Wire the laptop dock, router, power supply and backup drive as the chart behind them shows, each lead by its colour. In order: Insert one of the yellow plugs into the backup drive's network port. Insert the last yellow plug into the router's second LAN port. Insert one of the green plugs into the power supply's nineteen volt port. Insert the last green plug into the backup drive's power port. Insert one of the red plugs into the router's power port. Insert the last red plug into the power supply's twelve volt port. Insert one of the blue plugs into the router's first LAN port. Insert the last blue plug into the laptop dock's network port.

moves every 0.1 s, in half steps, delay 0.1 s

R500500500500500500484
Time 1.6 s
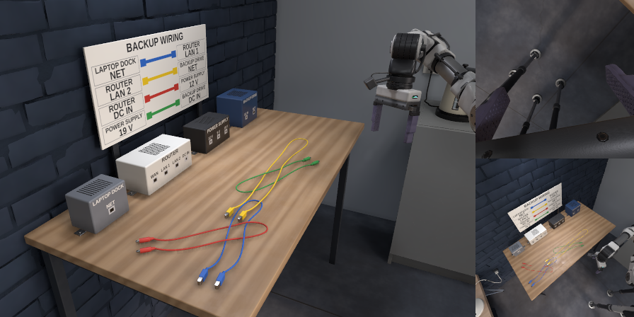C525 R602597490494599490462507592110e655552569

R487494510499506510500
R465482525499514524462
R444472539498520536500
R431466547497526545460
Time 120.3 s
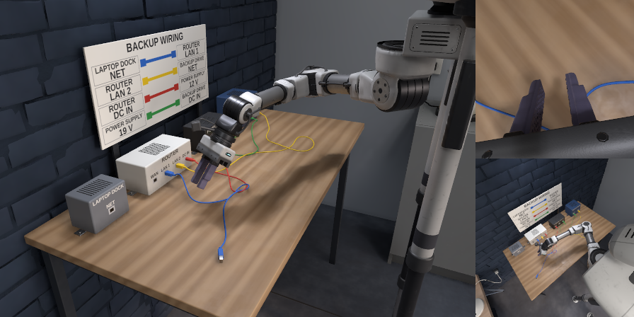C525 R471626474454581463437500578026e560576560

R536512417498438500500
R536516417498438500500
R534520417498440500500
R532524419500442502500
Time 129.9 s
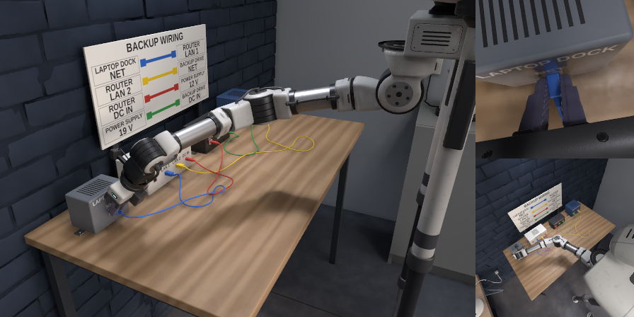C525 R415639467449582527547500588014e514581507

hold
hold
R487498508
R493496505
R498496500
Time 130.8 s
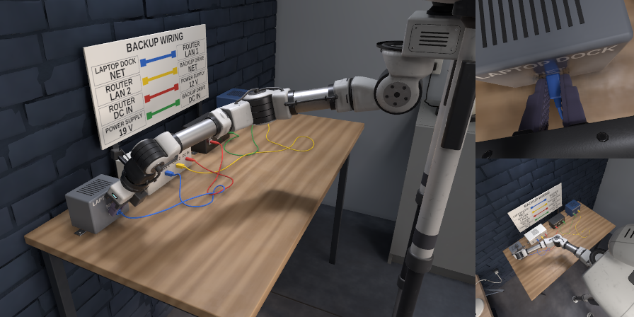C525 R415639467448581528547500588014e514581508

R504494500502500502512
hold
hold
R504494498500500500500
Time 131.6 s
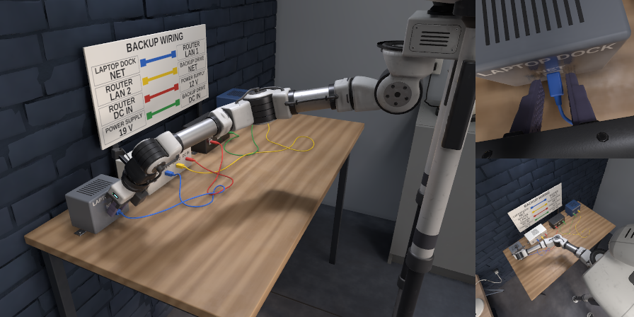C525 R415638466447580528547500588026e514581508

R511482495
R527464487500500500515
R544444478
R555434473500500500530
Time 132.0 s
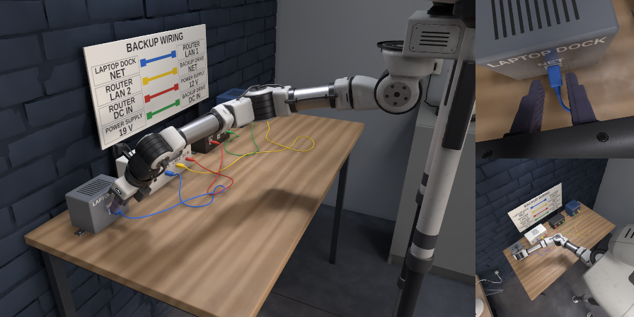C525 R419633464447580528547500588026e514579510

R561432470
R562436466500500498540
R564436466500500498534
R566436466
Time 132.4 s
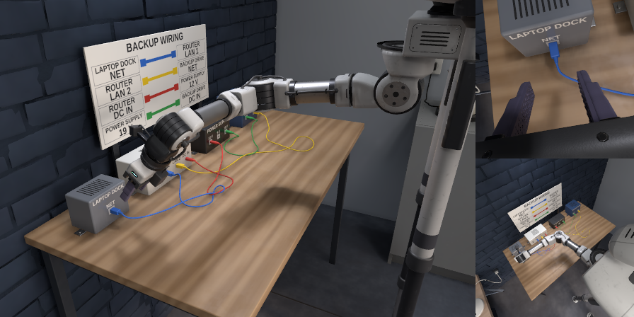C525 R432618457447580528547500588057e515574514

R566436466
R564440466
R557448471e496462497
R547458476e496446497
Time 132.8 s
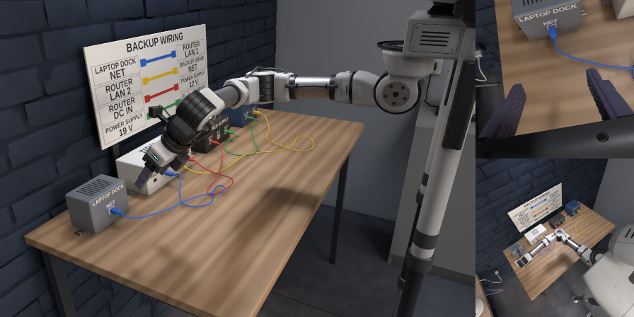C525 R446604450447580527547501588070e515568515

R534468482
R525480487e497466492
R513492494e500474498
R504498498
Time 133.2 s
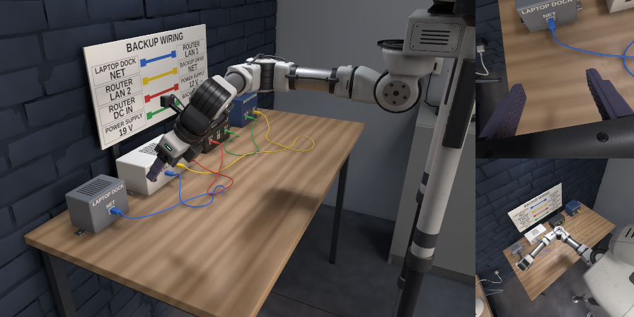C525 R453598446447580528547501588070e514558514

hold
hold
hold
hold
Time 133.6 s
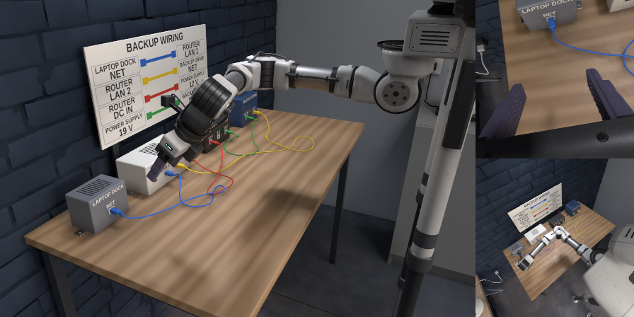C525 R453598446447580528547501588070e514558514

hold
hold
hold
hold
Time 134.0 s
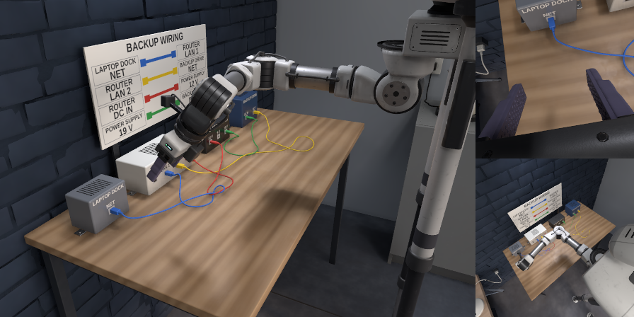C525 R453598446447580528547501588070e514558514

hold
hold
hold
hold
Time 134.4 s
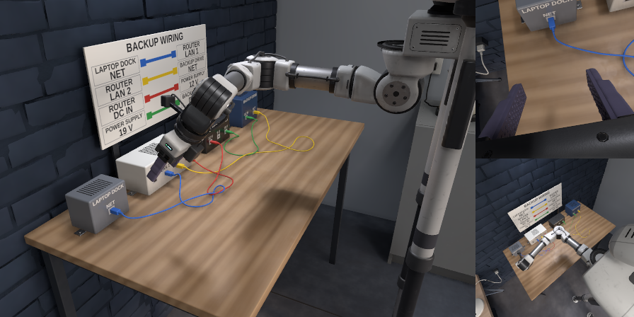C525 R453598446447580528547501588070e514558514

done
